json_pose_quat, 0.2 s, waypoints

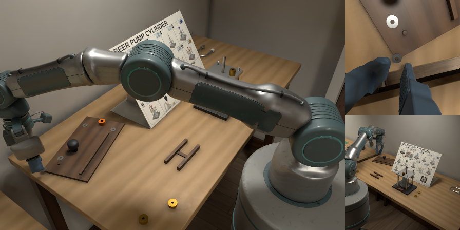R 620 434 38, -16 5 -99, -93 33 17, 21. Base. Camera -65 611 695, 52 -58 -62, -75 -66 0
{"arm": {"position": [0.620, 0.434, 0.038], "rotation": [0.052, 0.576, -0.813, -0.067], "gripper": 0.021}, "base": [0.000, 0.000, 0.000]}

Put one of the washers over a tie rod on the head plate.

{"arm": {"position": [0.619, 0.434, 0.038], "rotation": [0.050, 0.574, -0.814, -0.070]}}
